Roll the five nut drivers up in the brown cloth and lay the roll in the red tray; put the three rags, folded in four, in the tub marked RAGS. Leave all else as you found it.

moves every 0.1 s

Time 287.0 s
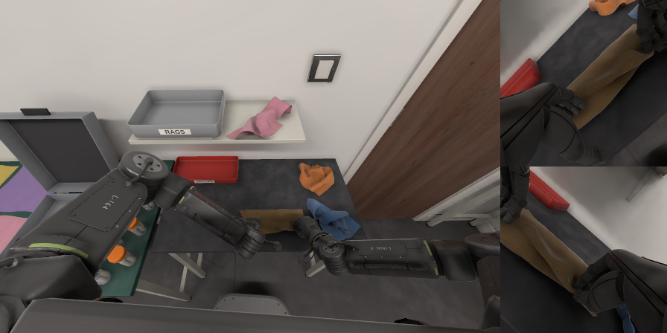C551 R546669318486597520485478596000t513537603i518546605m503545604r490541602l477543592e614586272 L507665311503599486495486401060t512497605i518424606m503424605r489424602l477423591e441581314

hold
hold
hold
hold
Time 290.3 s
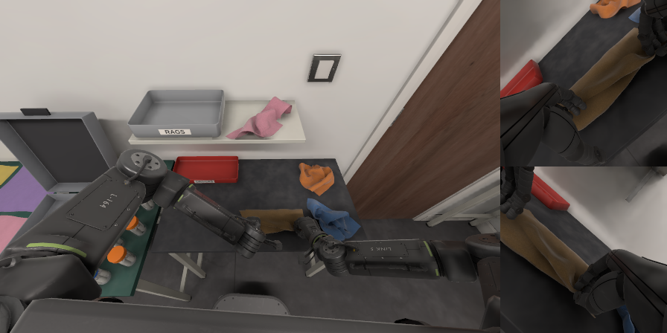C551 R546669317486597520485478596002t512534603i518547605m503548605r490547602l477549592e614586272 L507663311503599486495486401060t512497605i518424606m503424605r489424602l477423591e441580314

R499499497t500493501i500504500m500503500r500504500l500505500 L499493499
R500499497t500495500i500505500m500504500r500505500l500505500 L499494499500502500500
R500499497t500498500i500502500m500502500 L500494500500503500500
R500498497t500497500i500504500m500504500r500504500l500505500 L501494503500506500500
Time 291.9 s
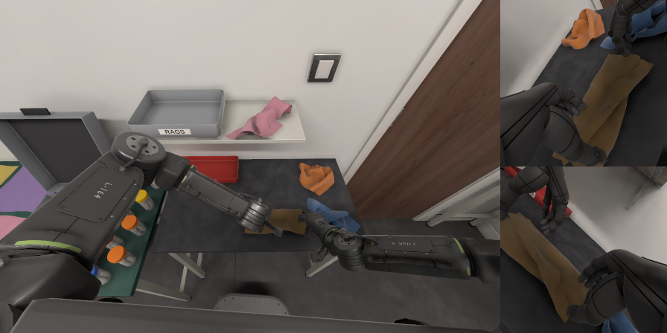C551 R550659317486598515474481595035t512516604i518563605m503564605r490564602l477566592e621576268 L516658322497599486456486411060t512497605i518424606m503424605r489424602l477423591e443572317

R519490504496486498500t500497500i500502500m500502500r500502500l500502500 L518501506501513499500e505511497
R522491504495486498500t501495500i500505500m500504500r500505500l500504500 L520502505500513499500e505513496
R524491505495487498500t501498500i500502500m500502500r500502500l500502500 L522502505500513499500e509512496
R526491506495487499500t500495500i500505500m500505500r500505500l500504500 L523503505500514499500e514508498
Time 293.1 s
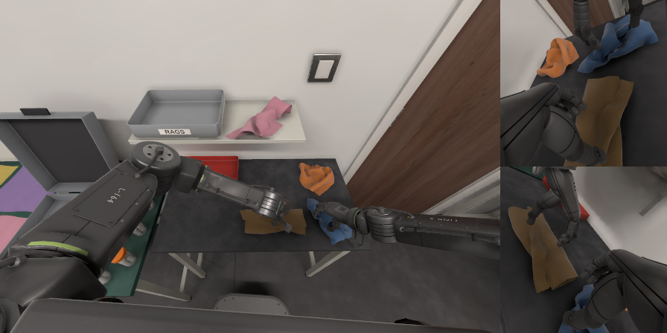C551 R565654320487599501447492585050t513508604i518570605m503571605r489571602l476572592e626560266 L529660326493599487432486428060t512497605i518424606m503424605r489424602l477423591e450576316

L504510497
L504512495
L503511495e503513494
L501508494e499514494
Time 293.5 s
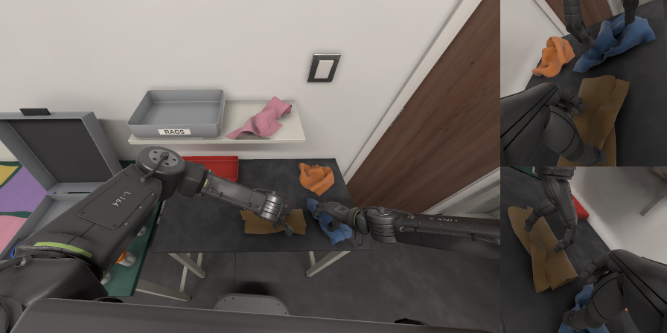C551 R565654320487599501447492585050t513508604i518570605m503571605r489571602l476572592e625560266 L531664324493599487432486428060t512497605i518424606m503424605r489424602l477423591e452580315

L500505493e497513494
L498503492
L498502491
L498501490
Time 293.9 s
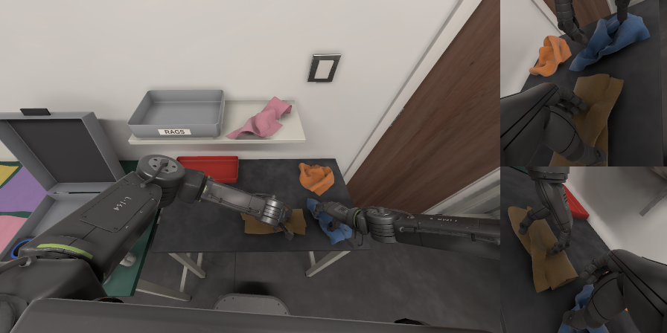C551 R565654320487599502447492585050t513508604i518570605m503571605r489571602l476572592e626560266 L531665323493599487432486428060t512497605i518424606m503424605r489424602l477423591e451584313

L499500490
L499500490
L498500489
L497500489
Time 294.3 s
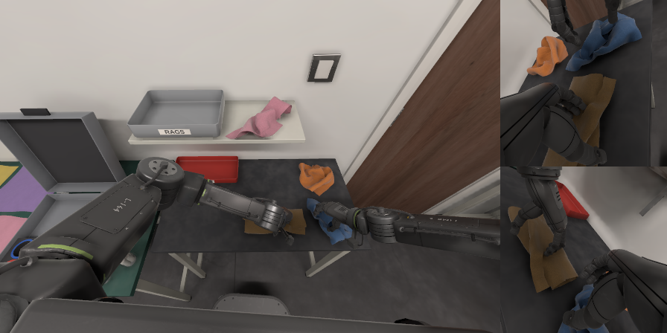C551 R565654320487599501447492585050t513508604i518570605m503571605r489571602l476572592e626560266 L531666319493599487432486428060t512497605i518424606m503424605r489424602l477423591e450585313

L497499490
L495499491
L493499492
L490500493
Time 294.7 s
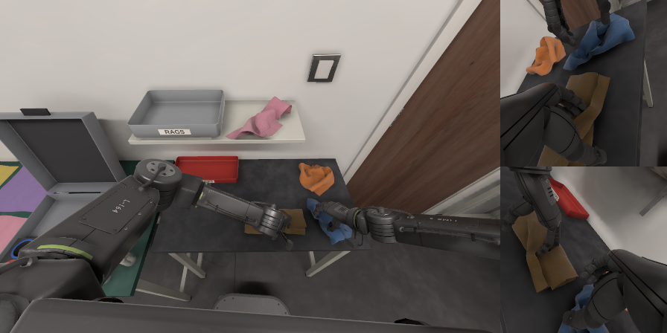C551 R565654320487599501447492585050t513508604i518570605m503571605r489571602l476572592e626560266 L529666316493599488432486428060t512497605i518424606m503424605r489424602l477423591e448586312

L489499495
L488499497
L488499499
L488500500
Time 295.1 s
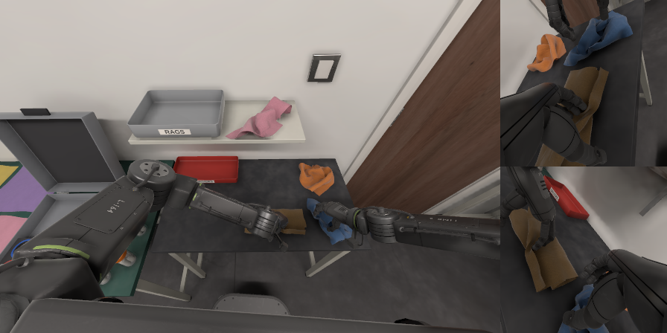C551 R565654320487599501447492585050t513508604i518570605m503571605r489571602l476572592e626560266 L526666315493599487432486428060t512497605i518424606m503424605r489424602l477423591e445586312

L489499500e492495502
L488499500
L489499499
L492500499
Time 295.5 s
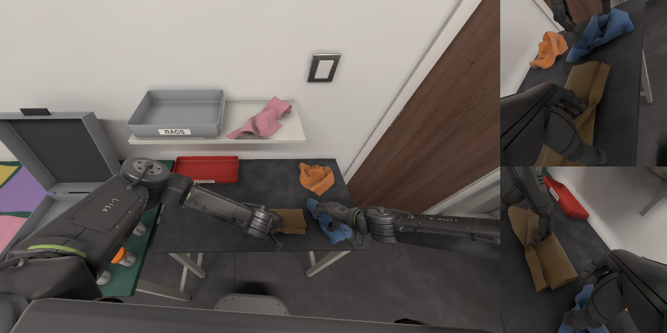C551 R565654320487599501447492585050t513508604i518570605m503571605r489571602l476572592e626560266 L522665315493599488432486428060t512497605i518424606m503424605r489424602l477423591e442584312

L495500499
hold
hold
hold
L500499497500497500500
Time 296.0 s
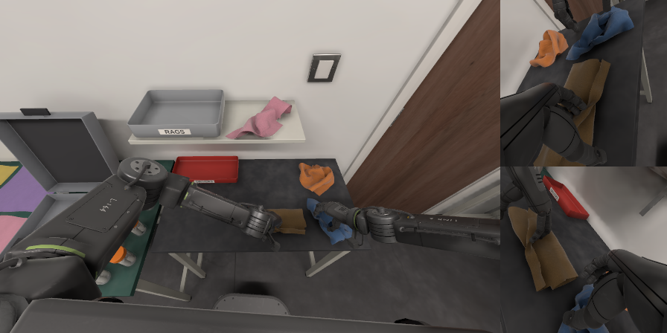C551 R566654320487599501447492585050t513508604i518570605m503571605r489571602l476572592e626560266 L521666315493599487432486428060t512497605i518424606m503424605r489424602l477423591e441584312

L500499495500495500500
L500500493500493500500
L500500493500493500500
L501500494500493500500
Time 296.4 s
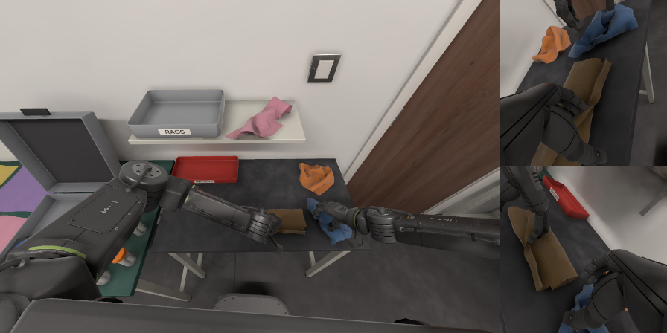C551 R566654320487599501447492585050t513508604i518570605m503571605r489571602l476572592e626560266 L521666313494599487438486423060t512497605i518424606m503424605r489424602l477423591e441586311

L501500494500493500500
L501500494501493500500
L500500494501493500500
L500500494501493499500
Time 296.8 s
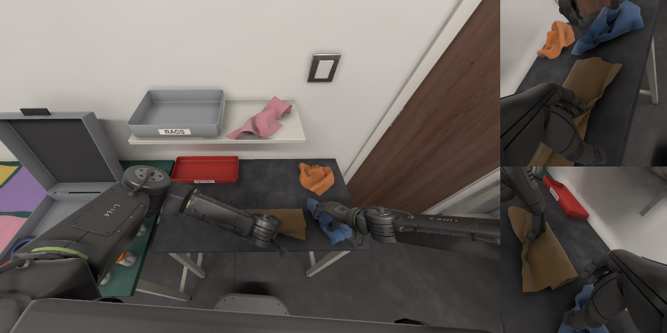C551 R565654320487599501447492585050t513508604i518570605m503571605r489571602l476572592e626560266 L522666311495599487445486418060t512497605i518424606m503424605r489424602l477423591e442589310

L501500494501493499500
L501500495501493499500
L501500494501493500500
L500500495501493500500e505504498
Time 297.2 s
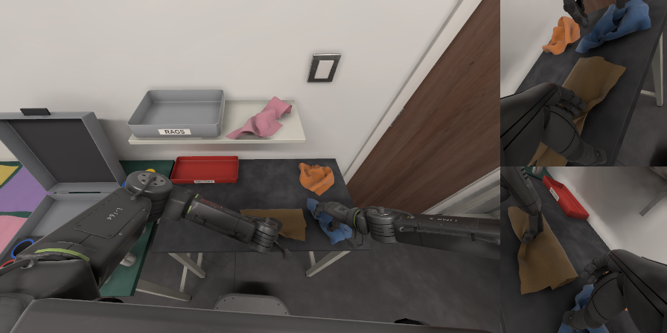C551 R565654320487599501447492585050t513508604i518570605m503571605r489571602l476572592e626560266 L522666310497599487452487413060t512497605i518424606m503424605r489424602l477423591e443592308

L501500495501493500500
L501500495501493499500
L501500495501493499500
L500500495501493499500
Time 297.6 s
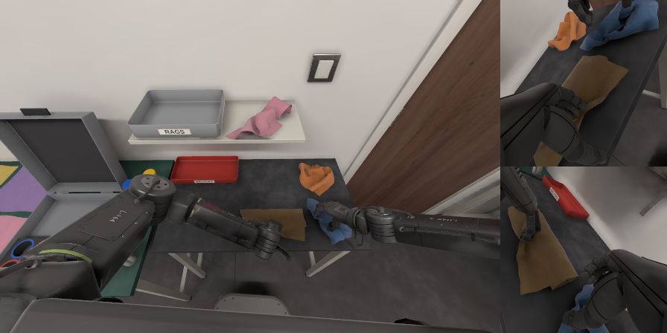C551 R565654320487599501447492585050t513508604i518570605m503571605r489571602l476572592e626560266 L523666308499599488460489409060t512497605i518424606m503424605r489424602l477423591e444594307

L501500495501493500500
L501500495501493500500
L501501495500493500500
L501501495501493499500
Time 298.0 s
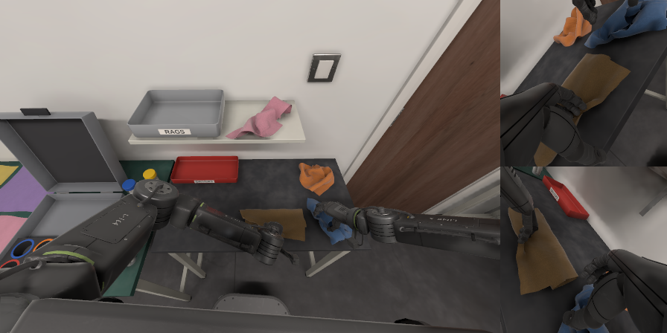C551 R565654320487599501447492585050t513508604i518570605m503571605r489571602l476572592e626560266 L524666307500599489468489406060t512497605i518424606m503424605r489424602l477423591e446596305

L501501495501493499500
L501502494502493500500
L500503495502493500500e508505496
L501504495501493500500e511500500
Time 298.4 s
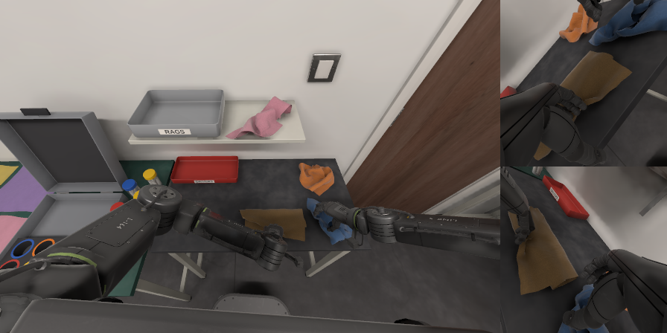C551 R565654320487599501447492585050t513508604i518570605m503571605r489571602l476572592e626560267 L524667305501600491477491403060t512497605i518424606m503424605r489424602l477423591e448599304

L501504495501493499500e514495504
L502504494501493499500e520488509
L501504495502493500500e523482512
Le518485509
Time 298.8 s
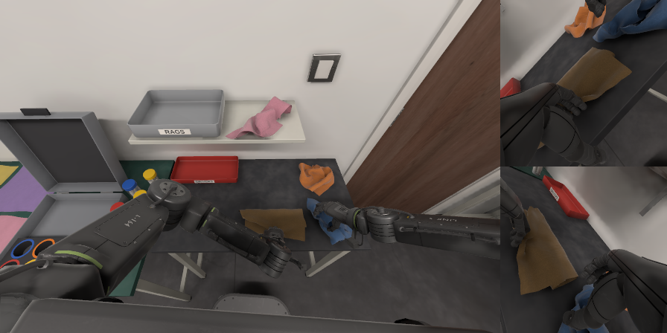C551 R565654320487599501447492585050t513508604i518570605m503571605r489571602l476572592e626560267 L525669304503600492484492402060t512497605i518424606m503424605r489424602l477423591e454595306

hold
L499499499500499500500
hold
hold
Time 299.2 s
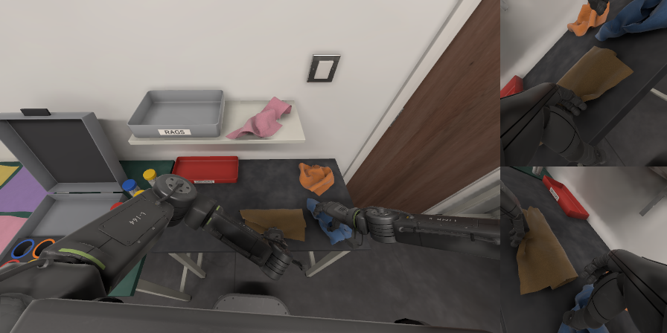C551 R565654320487599502447492585050t513508604i518570605m503571605r489571602l476572592e625561267 L525670303503600493488493401060t512497605i518424606m503424605r489424602l477423591e456593307

L499491498e507485509
L499483498e513473516
L499479498e514468517
L498480500499501501500t500499500i500502500m500503501r500502500l500503501e510471514
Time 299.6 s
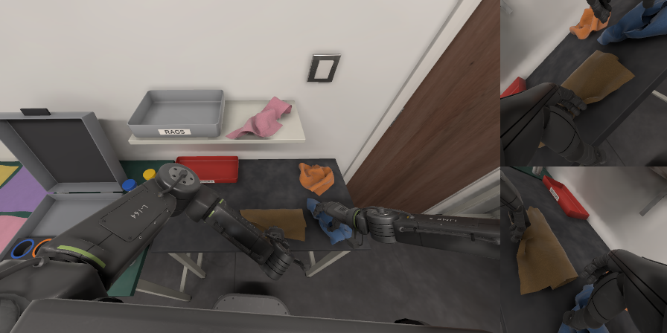C551 R565654320487599501447492585050t513508604i518570605m503571605r489571602l476572592e625560267 L525665303503600493488493401060t512497605i518424606m503424605r489424602l477423591e459586311

L496481506496503502500t500497500i500504500r500503500e500473513
L492482515494505503500m500505500r500505500l500505501e490473513
L487483524492507503500t500497500i500504500m500505500r500504500l500504500e482472513
L484486531491507504500t500497500i500504500m500505500r500505500l500504500
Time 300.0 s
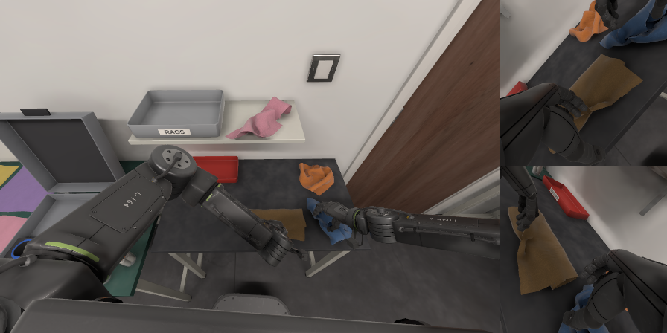C551 R565654320487599502447492585050t513508604i518570605m503571605r489571602l476572592e625561267 L523659307499599487483487402053t513495605i518428606m503429605r489429602l477428592e457577316

L482491533491507504500t500497500i500504500m500504500r500504500l500503500
L481495532491506503500t500497500i500504500m500505500r500505500l500504500e471493503
L479498532491505502500t500497500i500505500e466505498
L475501533491505503500t500494500i500505500m500505500r500505500l500503500e468505497
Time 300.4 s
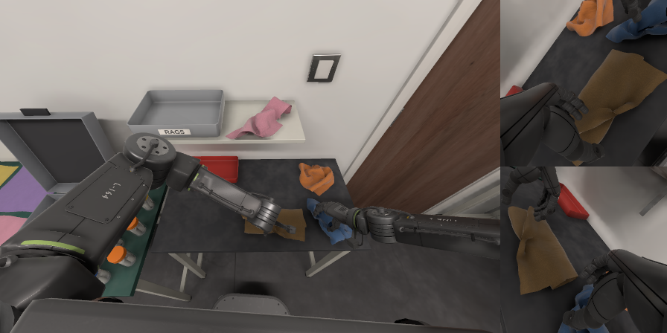C551 R565654320487599501447492585050t513508604i518570605m503571605r489571602l476572592e625560266 L516656319494597475476475406044t513491605i518433606m503435606r489434602l477433592e446572317

L473504533492505503500t500496500i500505500r500503500l500503500e476500498
L474505533492505503500t500496500i500505500m500504500r500504500l500504500e484494500
L476506531491504503500t500495500e490493501
L478506528491504502500i500504500m500504500r500504500l500504500e495495501
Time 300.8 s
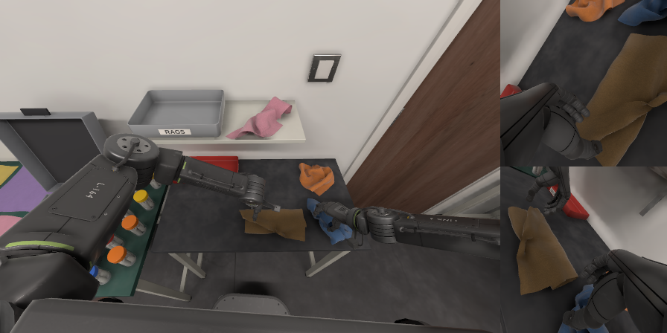C551 R566654320487599502447492585050t513508604i518570605m503571605r489571602l476572592e626560266 L507658331488593465472463411034t513486605i518439606m503439606r489438602l477437592e440571317

L483506523491504502500t500495500l500503500
L487507517492505502500t500498500m500501500
L493509511t500493498i500504499m500502499r500501500
L497512506498502501500t500497500i500501500m500501500
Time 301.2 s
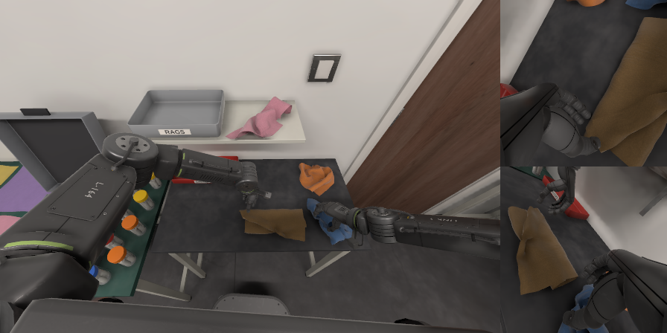C551 R566654320487599502447492585050t513508604i518570605m503571605r489571602l476572592e626560266 L502661337484589457468454417026t513481605i518442605m503442605r489441602l477440592e440571317

L499514503t500498500
L499515502
L499513501i500499500
L499510499
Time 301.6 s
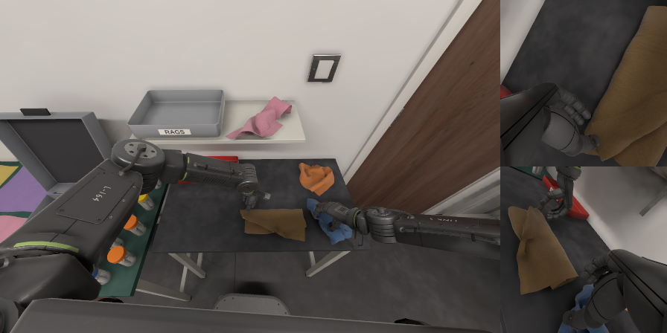C551 R566654320487599502447492585050t513508604i518570605m503571605r489571602l476572592e626560266 L502666339483588456468453418024t513479605i518443606m503443606r489442602l477440592e442575316

L499505499
hold
hold
hold
L498501499
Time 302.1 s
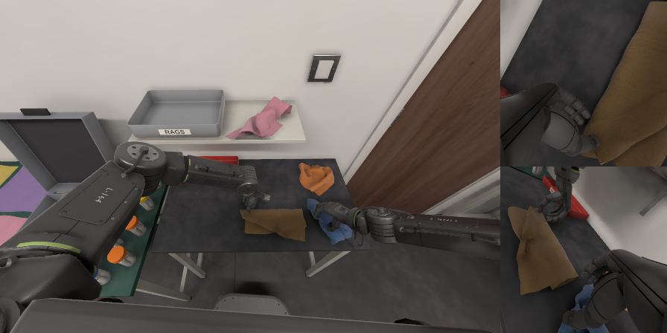C551 R566654320487599502447492585050t513508604i518570605m503571605r489571602l476572592e626560266 L502668339483588456468453418024t513479605i518442605m503443606r489442602l477440592e442576316

L496501499t500499500i500501500m500501500r500502500l500502500
L496501498t500494499i500503499m500502499l500503500
L497499497t500498500i500503500m500503500r500503500l500502500
L498498497t500497500m500501500r500503500l500503500
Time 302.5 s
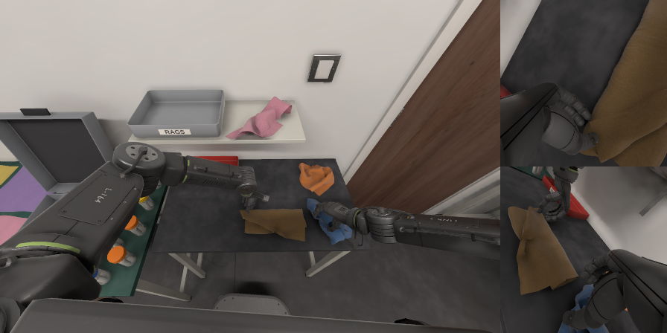C551 R566654320487599501447492585050t513508604i518570605m503571605r489571602l476572592e626560266 L501668338483588456468453418018t513476604i518445605m504445605r489444602l477442592e442576316

L498498497t501492498i499504499m500502499r500506500l500506500
L498498497t500497500i500504500m500503500r500503500l500504500
L498497496t500497499i500503499m500502499r500505500l500505500
Lt500492498i500505499m500503500
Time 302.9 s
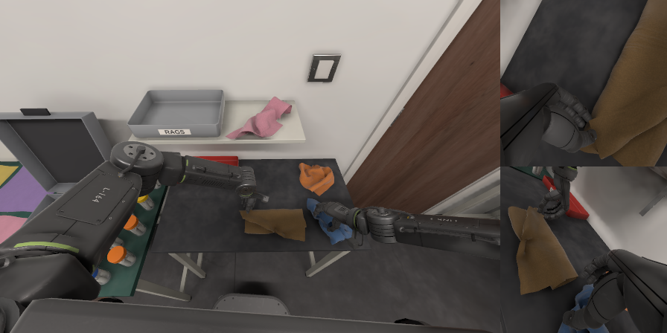C551 R566654320487599501447492585050t513508604i518570605m503571605r489571602l476572592e626560266 L501667337483588457468453418011t513472604i518449605m504447605r489449602l477448592e441576316

L499498497t501490497i500506498m500504499r500504500l500504500
L499498496t499503501i500499501m500501501l500502500
L498498496t499503503i500500502m500503501
Lt499506502i500496501m500499501r500502500l500502500
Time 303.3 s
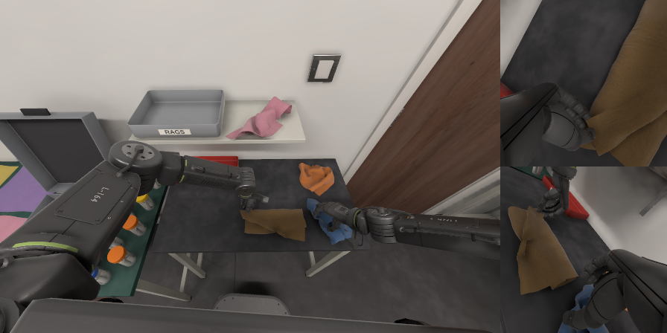C551 R566654320487599501447492585050t513508604i518570605m503571605r489571602l476572592e626560266 L501667337483588457468453418007t513469604i518450605m504449605r489452602l477450592e440575316

Lt501493498i500504499m500503499r500502500l500503500
Lt500499500i500502500m500502500r500499500l500500499
Lt500495499i500504500m500502500r500503500l500503500
Lt501490497i500506498m500503499
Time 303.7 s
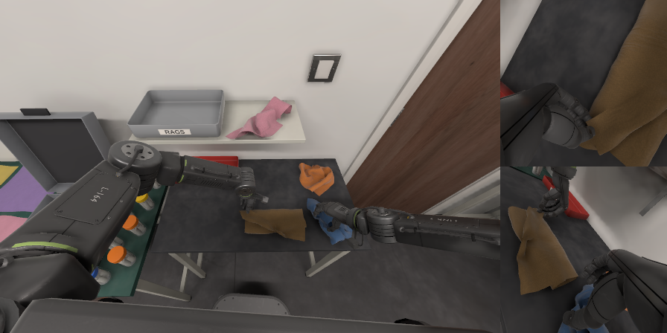C551 R566654320487599501447492585050t513508604i518570605m503571605r489571602l476572592e626560266 L501667337483588456468453418001t513466604i518453605m504452605r489454603l477453592e440575316

Lt502481492i499510496m500505498r500504500l500503500
Li499509496m500505498l500502500
hold
Lr500501500l500501500
